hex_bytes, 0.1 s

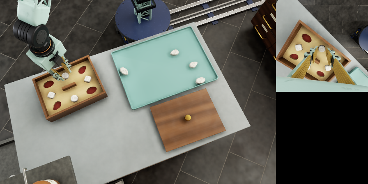R -378 1002 449, 0 100 -1, 56 0 83, 40. Camera 1083, -2 94 33, 100 2 0

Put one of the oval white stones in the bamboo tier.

77785D7A280B7FA826C63
